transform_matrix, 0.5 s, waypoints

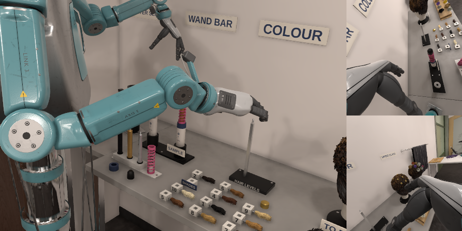R 478 -265 1162, 48 69 -55, 83 -55 4, 96, tips 15 -12 123, 21 106 124, 4 106 125. L 478 416 1166, -31 10 -95, -90 28 33, 96, tips 15 12 123, 21 -106 124, 4 -106 125. Base. Camera 98 -969 1447, 28 89 -36, 96 -28 5
right matrix: 0.279 0.832 0.480 0.478 0.471 -0.554 0.686 -0.265 0.837 0.035 -0.546 1.162; gripper: 0.096; thumb: 0.015 -0.012 0.123; index: 0.021 0.106 0.124; middle: 0.004 0.106 0.125
left matrix: -0.298 -0.903 -0.311 0.478 -0.955 0.280 0.102 0.416 -0.005 0.327 -0.945 1.166; gripper: 0.096; thumb: 0.015 0.012 0.123; index: 0.021 -0.106 0.124; middle: 0.004 -0.106 0.125
base: 0.000 0.000 0.000

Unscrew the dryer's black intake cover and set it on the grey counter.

right matrix: 0.279 0.832 0.480 0.478 0.471 -0.554 0.686 -0.265 0.837 0.035 -0.547 1.162
left matrix: -0.784 -0.567 -0.254 0.409 -0.606 0.788 0.110 0.501 0.138 0.240 -0.961 1.188
